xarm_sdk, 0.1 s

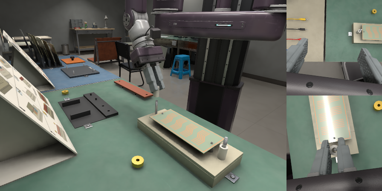R 326 -43 139, 15 52 -84, 96 -28 0, 16. L 301 379 352, 53 -23 -82, -40 -92 -1, 94. Base. Camera 749 232 324, -73 -56 -39, -62 79 2
right.set_servo_cartesian([325.7, -43.4, 138.9, 179.8, -32.7, 73.8])
right.set_gripper_position(145)
left.set_servo_cartesian([300.8, 378.7, 351.7, -179.6, -35.3, -23.8])
left.set_gripper_position(850)
base.move(0.0, 0.0, 0.0)

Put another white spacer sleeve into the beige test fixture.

right.set_servo_cartesian([325.7, -40.8, 131.5, 179.5, -32.9, 74.4])
right.set_gripper_position(81)
left.set_servo_cartesian([301.0, 378.3, 351.8, -179.6, -35.4, -23.9])
base.move(-0.1, 0.0, 0.0)
